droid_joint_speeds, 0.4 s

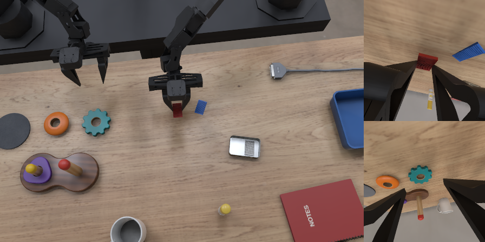R joints 55 6 115 -35 46 78, 362 -183 122, 51 1 -86, 0 100 1, 66. L joints 56 37 81 -34 47 74, 443 56 50, 52 -3 -86, 3 100 -2, 27. Camera 788 55 894, -34 1 -94, 11 99 -3

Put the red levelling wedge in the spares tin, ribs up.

[0.00, 0.00, 0.00, 0.00, 0.00, 0.00, 0.00, -0.52, -0.29, 0.39, 0.25, -0.47, -0.71, 0.75]
